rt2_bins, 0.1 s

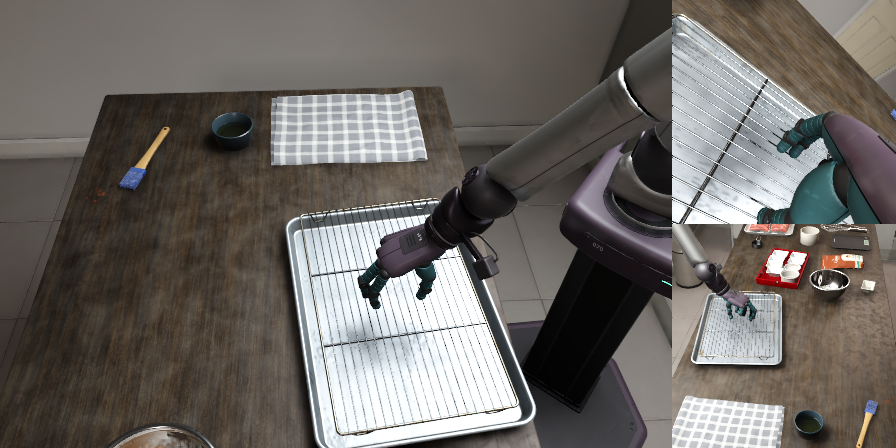R 403 -243 62, -1 -1 -100, 73 -69 0, 61, tips 15 11 125, 23 85 126, 6 88 125, -10 43 56, -22 41 51. Camera 908 34 860, -52 -42 -74, -63 78 0

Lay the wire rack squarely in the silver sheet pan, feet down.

0 128 128 125 128 127 129 133 128 128 128 128 128 128 128 128 128 128 128 128 128 128 128
